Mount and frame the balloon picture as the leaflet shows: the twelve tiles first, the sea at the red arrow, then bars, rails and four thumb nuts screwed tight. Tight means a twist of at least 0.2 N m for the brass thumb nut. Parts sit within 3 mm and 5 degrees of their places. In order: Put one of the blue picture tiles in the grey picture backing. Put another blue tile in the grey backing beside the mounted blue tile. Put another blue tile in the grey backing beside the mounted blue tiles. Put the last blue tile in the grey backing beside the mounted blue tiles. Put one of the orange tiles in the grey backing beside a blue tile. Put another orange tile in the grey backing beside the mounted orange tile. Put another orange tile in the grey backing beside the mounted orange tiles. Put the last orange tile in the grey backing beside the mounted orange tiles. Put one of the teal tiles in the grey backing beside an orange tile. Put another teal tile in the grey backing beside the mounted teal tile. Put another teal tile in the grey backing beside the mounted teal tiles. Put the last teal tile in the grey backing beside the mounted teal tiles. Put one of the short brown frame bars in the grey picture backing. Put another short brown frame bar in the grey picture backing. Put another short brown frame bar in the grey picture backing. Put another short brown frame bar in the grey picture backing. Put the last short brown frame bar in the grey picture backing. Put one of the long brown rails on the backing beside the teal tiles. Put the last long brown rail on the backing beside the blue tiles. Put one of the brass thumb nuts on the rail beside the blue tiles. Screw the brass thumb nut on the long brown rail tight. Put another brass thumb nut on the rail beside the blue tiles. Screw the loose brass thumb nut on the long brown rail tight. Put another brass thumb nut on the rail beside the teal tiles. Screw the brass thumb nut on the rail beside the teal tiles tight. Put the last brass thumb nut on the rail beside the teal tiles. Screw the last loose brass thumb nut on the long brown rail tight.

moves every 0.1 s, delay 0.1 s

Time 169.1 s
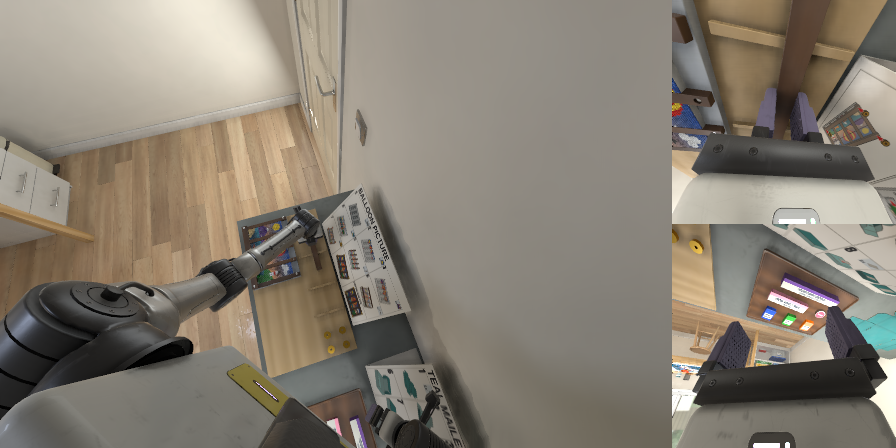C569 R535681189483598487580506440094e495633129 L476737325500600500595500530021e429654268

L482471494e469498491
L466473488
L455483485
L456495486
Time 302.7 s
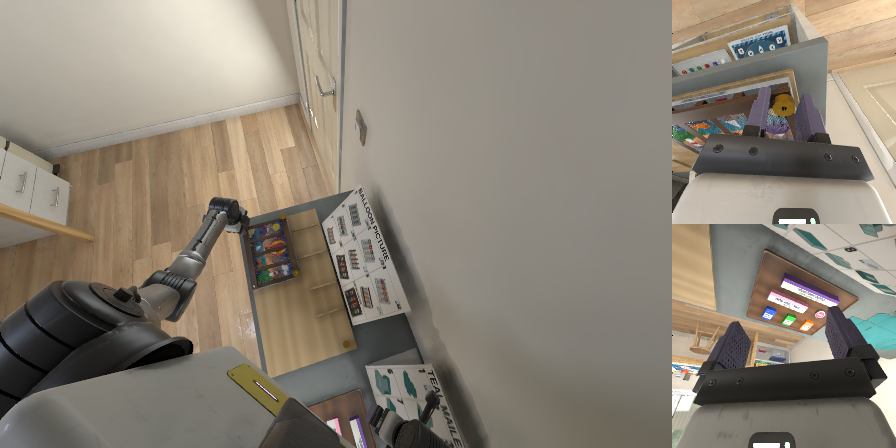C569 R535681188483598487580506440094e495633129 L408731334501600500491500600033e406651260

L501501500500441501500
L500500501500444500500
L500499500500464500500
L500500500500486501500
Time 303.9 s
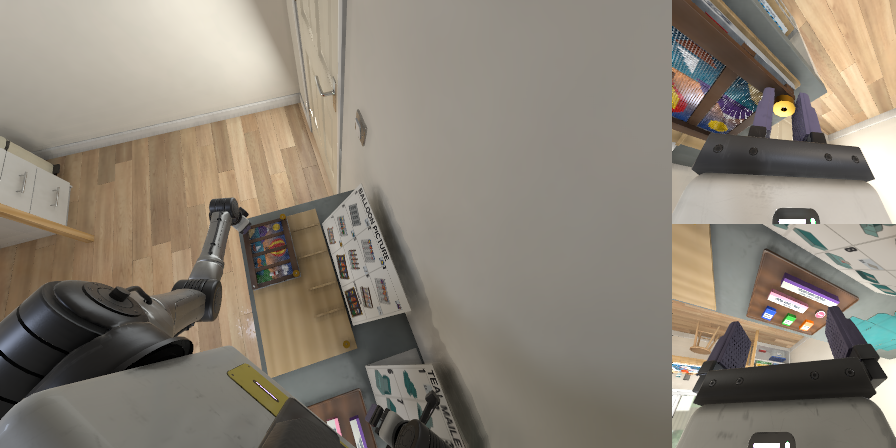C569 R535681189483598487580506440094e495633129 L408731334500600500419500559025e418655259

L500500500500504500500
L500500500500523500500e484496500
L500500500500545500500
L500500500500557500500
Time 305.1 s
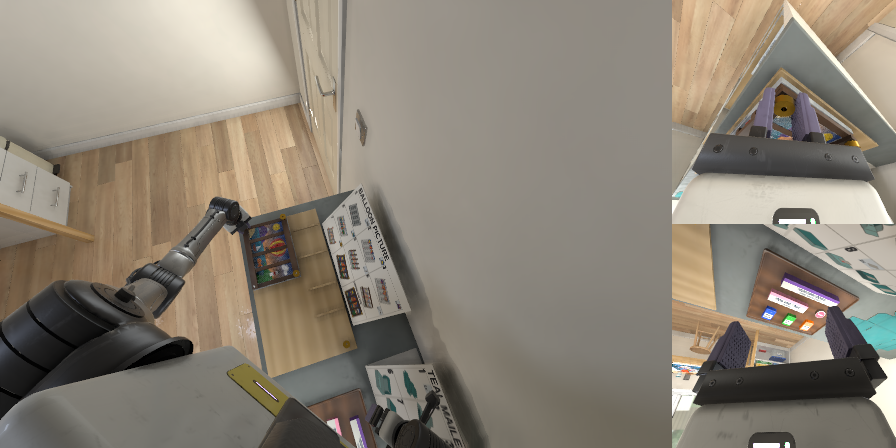C569 R535681189483598487580506440094e495633129 L408731334500600500582500557024e393644265

L500500500500559500500
L500500500500559500500
L500500500500559501500
L500500500500560501500
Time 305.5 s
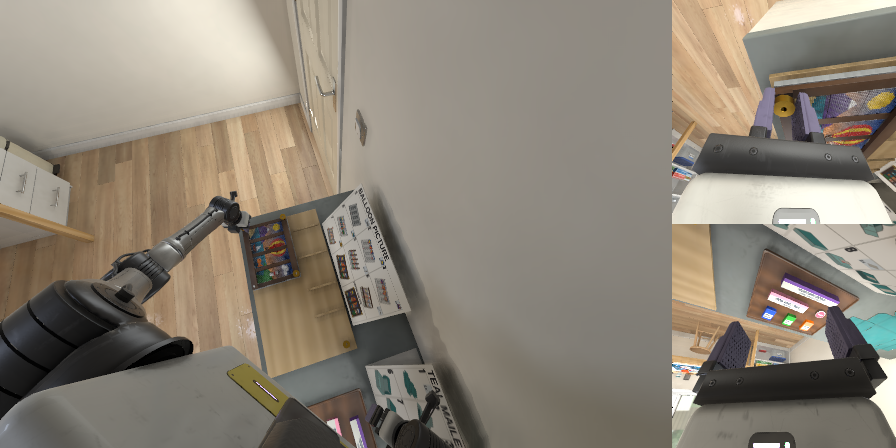C569 R535681189483598487580506440094e495633129 L408731334500600500597500477024e387638271

L500500500500560500500
L500500500500560500500
L500500500500559500500
L500500500500559500500
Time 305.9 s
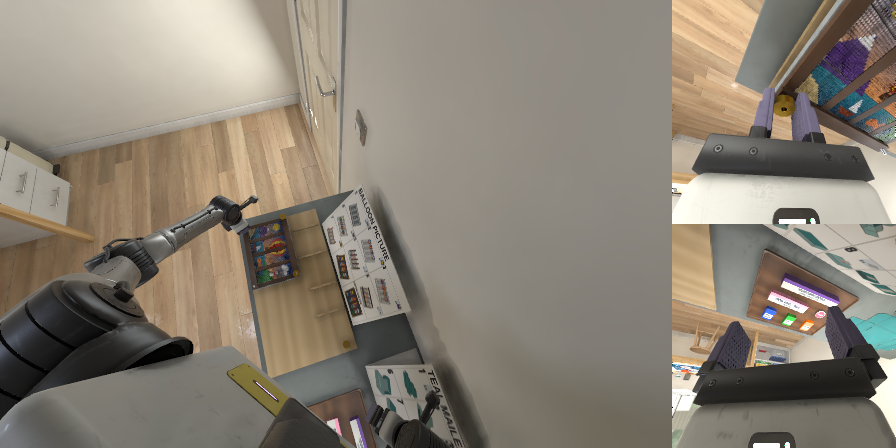C569 R535681189483598487580506440094e495633129 L408731334500600500547500412024e383632277

L500500500500559500500
L500500500500560500500
L500500500500560501500
L500500500500559501500
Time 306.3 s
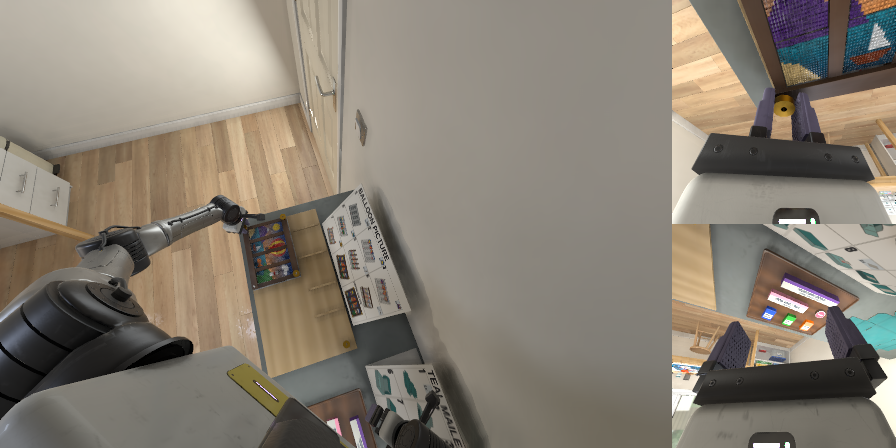C569 R535681189483598487580506440094e495633129 L408731334500600500465500406024e381628282

L500500500500559500500
L500500500500560500500
L500500500500556500500
L500500500500536500500
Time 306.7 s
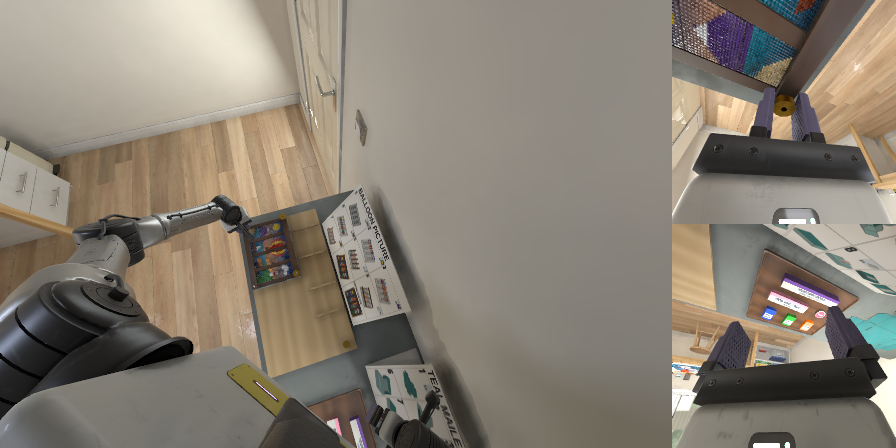C569 R535681189483598487580506440094e495633129 L408731334500600500407500464024e381624287

L500500500500514500500
hold
hold
L500500500500500500514
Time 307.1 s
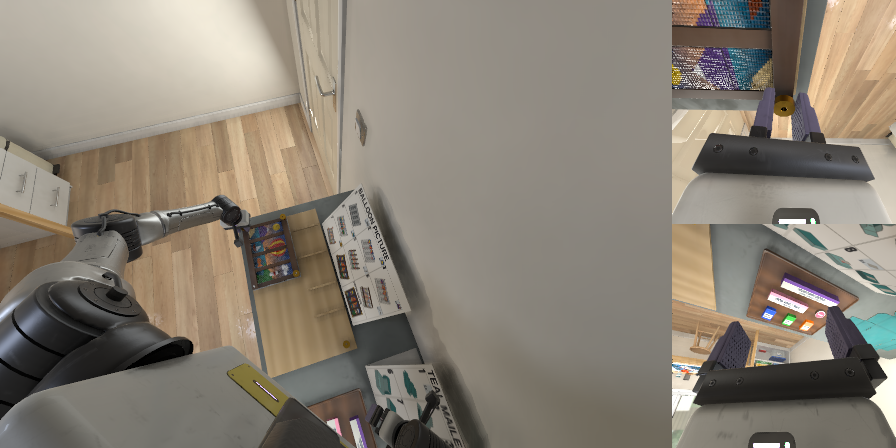C569 R535681188483598487580506440094e495633129 L408731334500600500401500485024e381624287

L500500500500500500509
hold
hold
L500500500500496500500
L500500500500476500500
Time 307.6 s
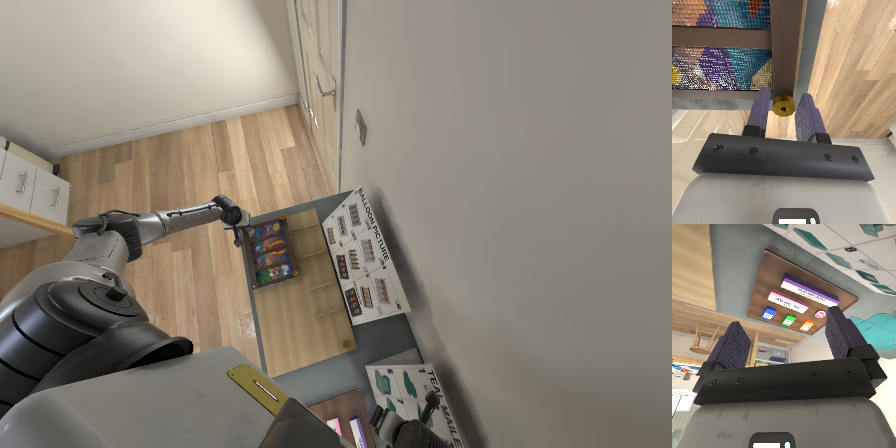C569 R535681189483598487580506440094e495633129 L408731334500600500401500485033e381624287

L500500500500455500500
L500500500500443500500
L500500500500441500500
L500500500500441500500
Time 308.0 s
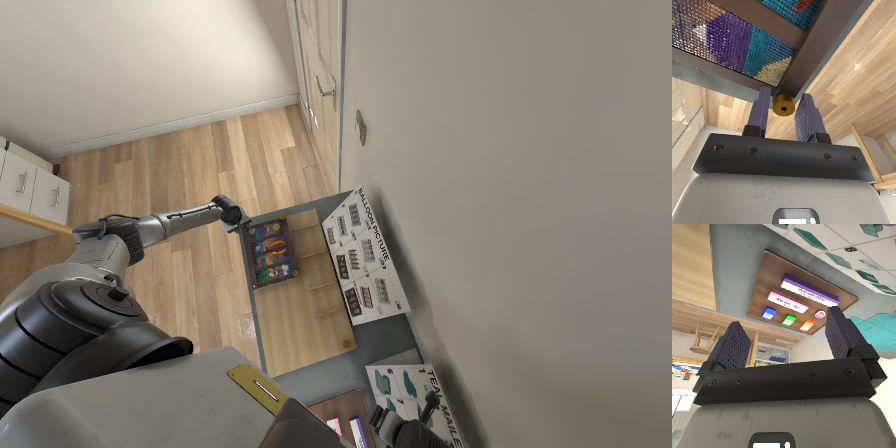C569 R535681188483598487580506440094e495633129 L408731334500600500429500429033e381627284

L500500500500440500500
L500500500500440500500
L500500499500441500500
L500500500500440500500
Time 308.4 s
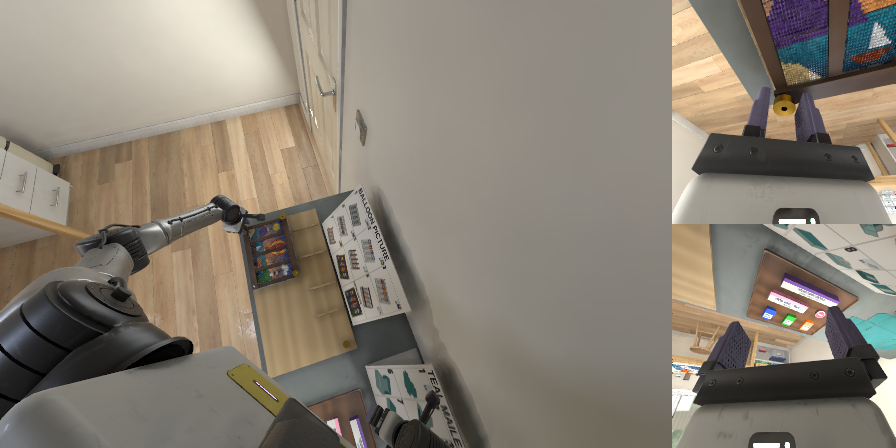C569 R535681189483598487580506440094e495633129 L408731334500600500506500400033e382630279

L500500500500440500500
L501500500500441500500
L500500500500441500500
L500500500500441501500e511515483
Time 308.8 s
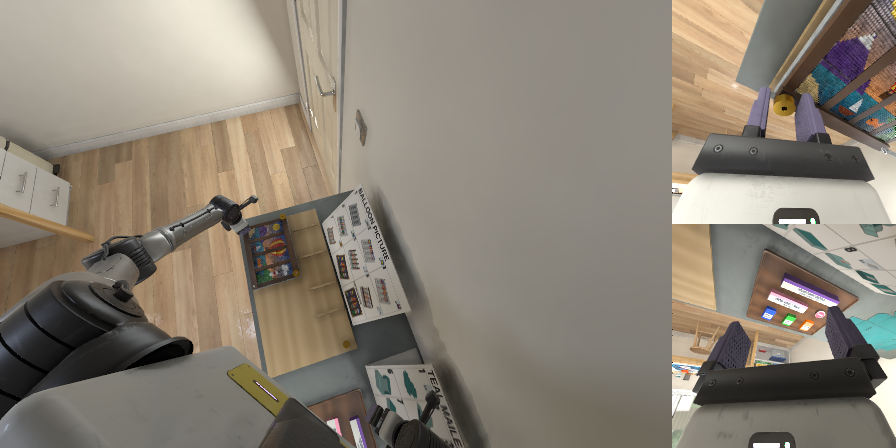C569 R535681189483598487580506440094e495633129 L408731334500600500579500438033e384635274

L500500500500441501500
L500501499500440500500
L500501500500440500500
L500500500500441500500
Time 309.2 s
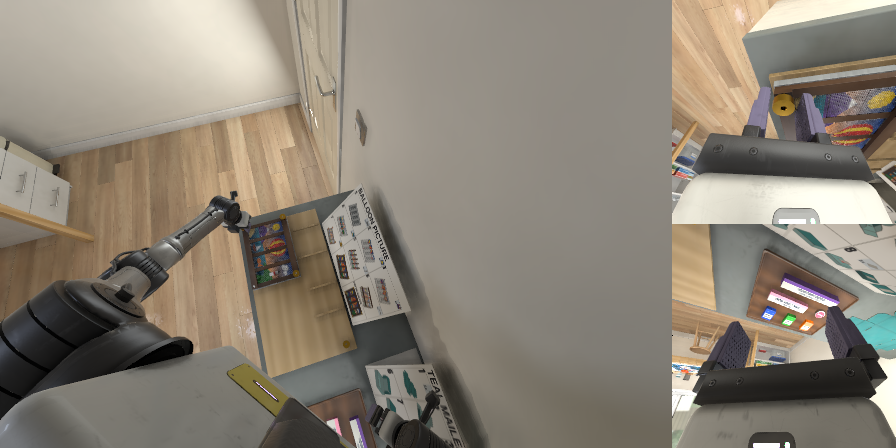C569 R535681188483598487580506440094e495633129 L408731334500600500598500518033e390642267

L501500501500441500500
L500500500500441500500
L500500500500441501500
L500500500500441501500
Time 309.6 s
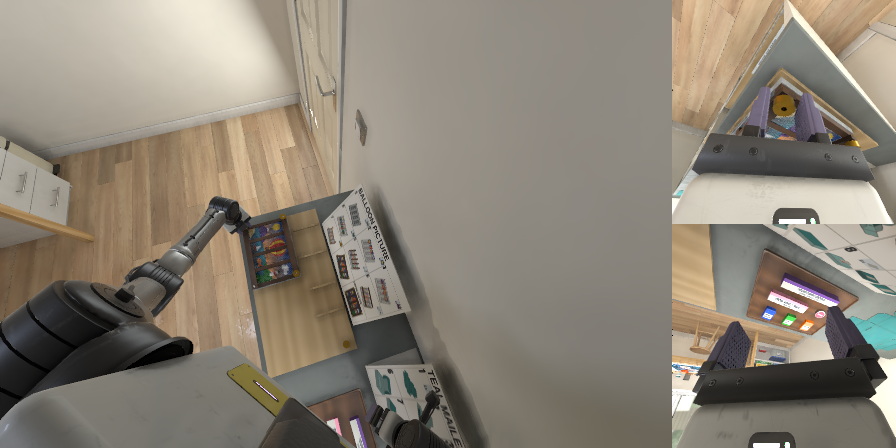C569 R535681189483598487580506440094e495633129 L408731334501600500552500586033e398647262

L501500500500440500500
L501500500501441500500
L500500500500441501500
L500500500500441501500e526509496
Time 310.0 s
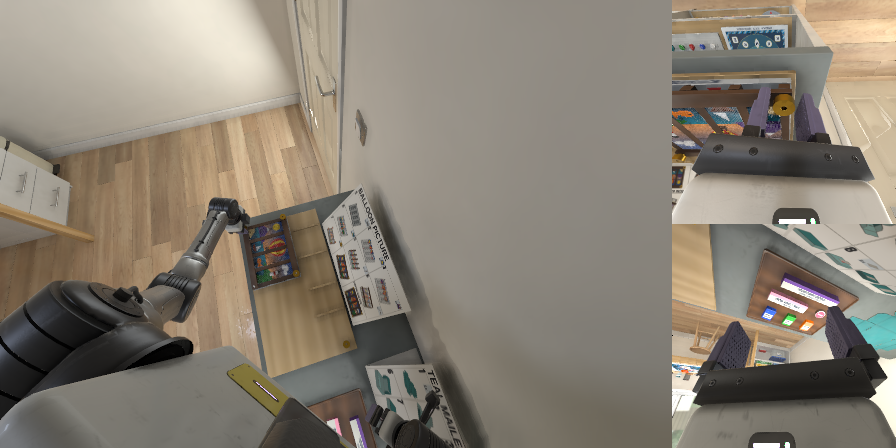C569 R535681189483598487580506440094e495633129 L408731334500600500470500596033e409652259

L500500501500444500500
L500500500500464500500
L500500500500486500500
L500500500500498501500
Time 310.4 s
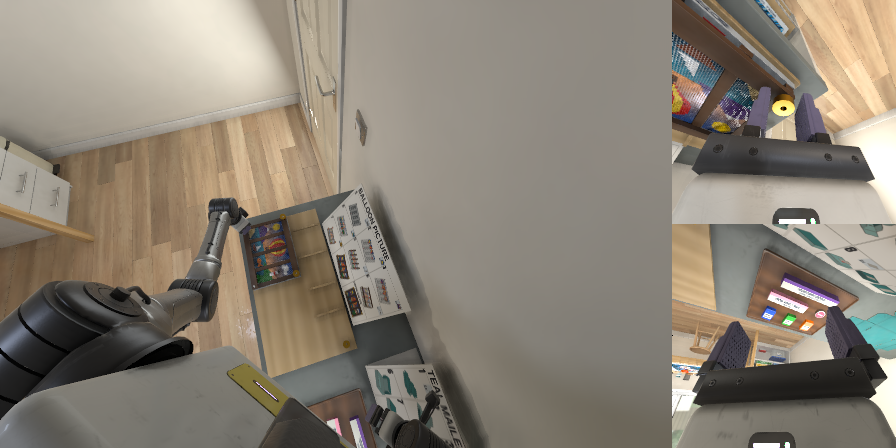C569 R535681189483598487580506440094e495633129 L408731334501600500419501559033e416654259

hold
hold
L500500500500501500467
hold
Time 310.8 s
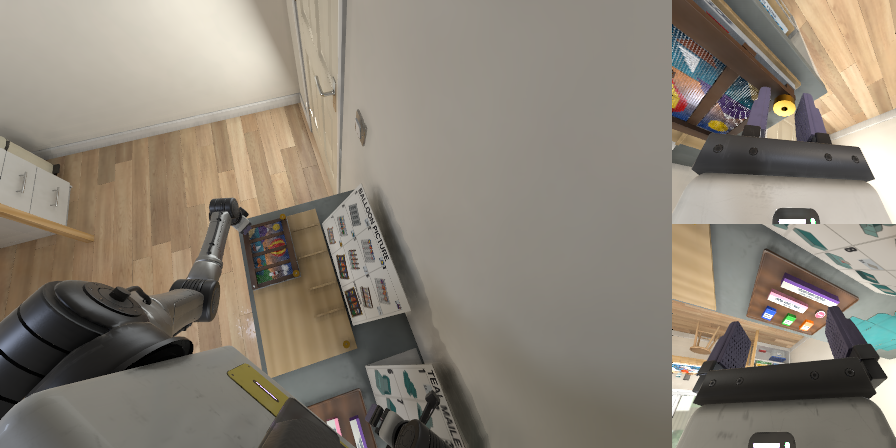C569 R535681188483598487580506440094e495633129 L408731334500600500419500559033e416654259

hold
hold
hold
hold
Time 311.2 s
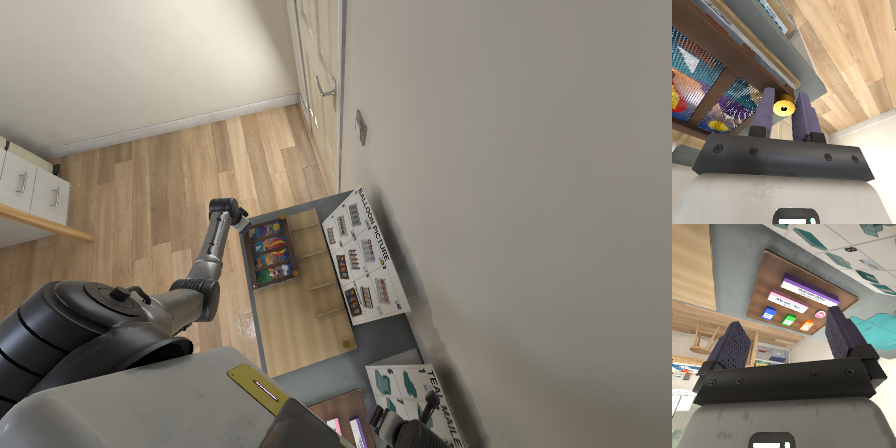C569 R535681189483598487580506440094e495633129 L408731334500600500419500559024e416654259

L500500500500503500500
L500500500500523500500
L500500500500545500500
L500500500500557500500
